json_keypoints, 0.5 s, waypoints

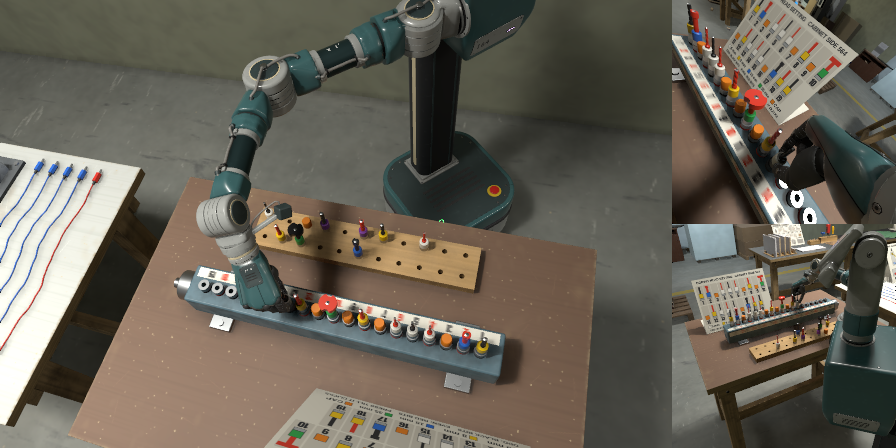R 380 -698 914, 4 16 -99, 96 -27 0, 5, tips 15 32 124, 16 61 125, 7 45 62, -11 43 56, -22 42 51. Base. Camera 808 -673 1874, -47 13 -87, 49 86 -13
{"arm": {"points": [375.2, -716.6, 1032.1, 367.7, -694.3, 913.7, 392.2, -701.0, 913.6], "thumb": [15.3, 32.3, 124.1], "index": [15.5, 60.5, 125.0], "middle": [6.8, 44.7, 62.4], "ring": [-10.5, 43.4, 55.7], "little": [-22.2, 42.2, 50.9]}, "base": [0.0, 0.0, 0.000]}

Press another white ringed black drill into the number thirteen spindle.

{"arm": {"points": [374.5, -716.6, 1024.1, 370.0, -694.9, 905.7, 389.3, -700.3, 905.7], "thumb": [19.5, 60.2, 113.1], "index": [20.6, 33.8, 113.1], "middle": [6.8, 44.8, 62.4], "ring": [-10.7, 43.7, 55.4], "little": [-21.5, 41.3, 50.9]}}
